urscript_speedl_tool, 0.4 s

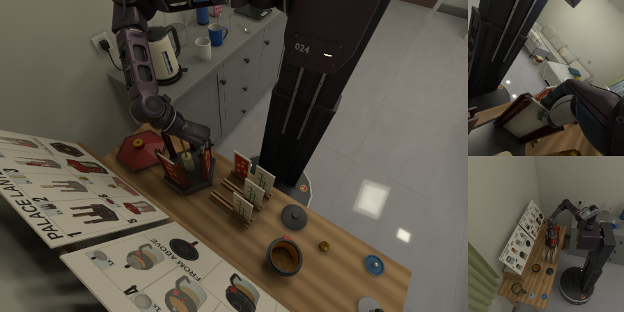R -86 551 389, 13 99 0, 99 -13 -9, 0, tips 13 32 104, 21 44 106, 5 44 105, -9 36 47, -18 35 43. Base. Camera 732, 1 84 54, 100 -1 0

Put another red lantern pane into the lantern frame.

speedl(in_tool([0.000, 0.000, 0.007, 0.00, 0.00, 0.00]), a=5)
rq_move(255)
set_thumb([-0.003, -0.017, 0.008])
set_index([0.002, 0.008, 0.006])
set_middle([0.001, 0.007, 0.005])
set_ring([0.000, 0.000, 0.000])
set_little([0.000, 0.000, 0.000])
set_base([0.000, 0.000, 0.000])
